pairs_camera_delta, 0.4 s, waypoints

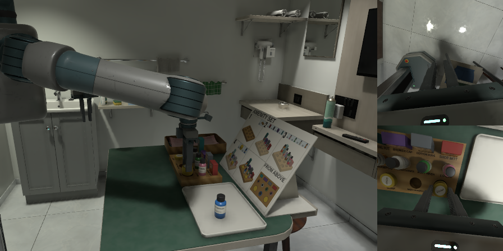R -6 162 1095, -3 96 28, 24 28 -93, 42. L -548 -35 1473, -2 96 28, 79 -15 60, 22. Base. Camera 525, 2 -96 -28

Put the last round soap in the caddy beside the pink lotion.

R: position x=+0 y=+2 z=+1 rotation rx=+0.2 ry=+0.1 rz=-0.3 grip=-4 | L: position x=+0 y=+0 z=+0 | base forward=+0 left=+0 turn_left=+0.0
